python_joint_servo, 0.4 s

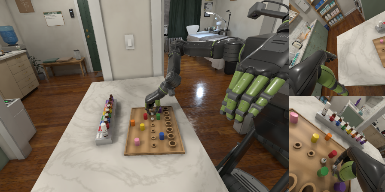R joints 85 71 -108 122 -146 70 -85, 450 -335 27, 4 -2 -100, 90 -43 4, 4, tips 15 33 124, 16 60 125, 7 44 73, -10 40 65, -21 39 59. L joints 113 41 -77 113 82 -97 71, 448 129 335, 0 0 -100, -100 0 0, 96, tips 15 12 123, 21 -106 124, 4 -106 125, -13 -107 122, -28 -104 102. Torso joints 453. Base. Camera 746 290 511, -33 -81 -48, -91 41 -6
right.servo_j([1.489, 1.234, -1.892, 2.136, -2.550, 1.216, -1.492])
right.gripper.move(0.004)
right.move_thumb(0.015, 0.033, 0.124)
right.move_index(0.016, 0.060, 0.125)
right.move_middle(0.007, 0.044, 0.073)
right.move_ring(-0.010, 0.040, 0.065)
right.move_little(-0.021, 0.039, 0.059)
left.servo_j([1.974, 0.714, -1.346, 1.977, 1.429, -1.701, 1.233])
left.gripper.move(0.096)
left.move_thumb(0.015, 0.012, 0.123)
left.move_index(0.021, -0.106, 0.124)
left.move_middle(0.004, -0.106, 0.125)
left.move_ring(-0.013, -0.107, 0.122)
left.move_little(-0.028, -0.104, 0.102)
torso.move(0.453)
base.move(0.000, 0.000, 0.000)

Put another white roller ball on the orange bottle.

right.servo_j([1.559, 1.252, -1.842, 2.072, -2.430, 1.201, -1.627])
right.gripper.move(0.000)
right.move_thumb(0.016, 0.039, 0.122)
right.move_index(0.016, 0.056, 0.124)
right.move_middle(0.007, 0.044, 0.069)
right.move_ring(-0.010, 0.040, 0.061)
right.move_little(-0.020, 0.040, 0.055)
left.servo_j([1.974, 0.714, -1.347, 1.976, 1.428, -1.701, 1.233])
